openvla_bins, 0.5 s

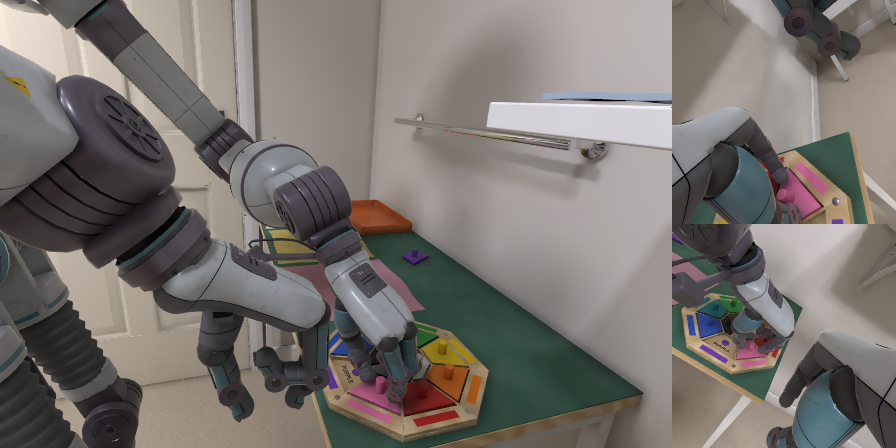R -62 162 356, -4 95 32, 96 -5 27, 14, tips 22 33 153, 23 82 155, 9 54 93. L 58 206 500, 13 91 39, -66 -21 72, 14, tips 22 -34 153, 23 -82 155, 9 -54 92. Base. Camera 1128, 3 -95 -31

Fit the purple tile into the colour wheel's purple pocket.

128 128 128 128 128 128 31 128 128 128 128 128 128 128 128 128 130 103 122 128 125 127 28 128 128 128 128 128 128 128 128 128 128 128 128
